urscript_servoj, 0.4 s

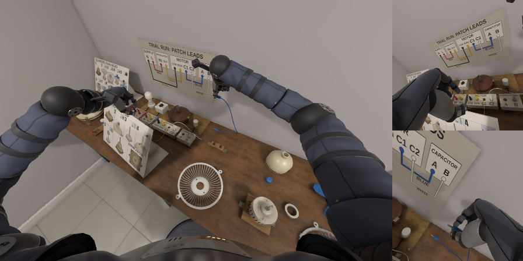R joints 79 20 -72 78 39 -90 81, 688 -100 326, 9 8 -99, 88 -46 4, 0, tips 15 36 124, 16 58 126, 7 45 63, -10 42 56, -22 42 51. L joints 36 61 -22 127 50 -70 49, 531 251 370, 28 -23 -93, -96 2 -29, 14, tips 15 -26 124, 15 -67 126, 6 -43 74, -10 -41 66, -21 -39 59. Torso joints 805. Base. Head 0 50. Camera 127 0 712, 64 0 -77, 0 -100 0
servoj([1.3861, 0.3465, -1.2514, 1.3668, 0.6749, -1.5705, 1.4140]) # right
rq_move(254) # right
set_thumb([0.015, 0.036, 0.124]) # right
set_index([0.016, 0.058, 0.126]) # right
set_middle([0.007, 0.045, 0.063]) # right
set_ring([-0.010, 0.042, 0.056]) # right
set_little([-0.022, 0.042, 0.051]) # right
servoj([0.6240, 1.0693, -0.3919, 2.2238, 0.8665, -1.2217, 0.8532]) # left
rq_move(217) # left
set_thumb([0.015, -0.026, 0.124]) # left
set_index([0.015, -0.067, 0.126]) # left
set_middle([0.006, -0.043, 0.074]) # left
set_ring([-0.010, -0.041, 0.066]) # left
set_little([-0.021, -0.039, 0.059]) # left
set_torso([0.805])
set_base([0.000, 0.000, 0.0000])
set_head([0.0013, 0.8710])

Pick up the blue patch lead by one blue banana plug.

servoj([1.5322, 0.3393, -1.1860, 1.3582, 0.7632, -1.6096, 1.3279]) # right
rq_move(255) # right
set_thumb([0.017, 0.052, 0.118]) # right
set_index([0.019, 0.042, 0.119]) # right
set_middle([0.007, 0.044, 0.063]) # right
set_ring([-0.011, 0.042, 0.056]) # right
set_little([-0.021, 0.042, 0.050]) # right
rq_move(218) # left
set_base([0.000, 0.000, -0.0003])
set_head([0.0009, 0.8697])
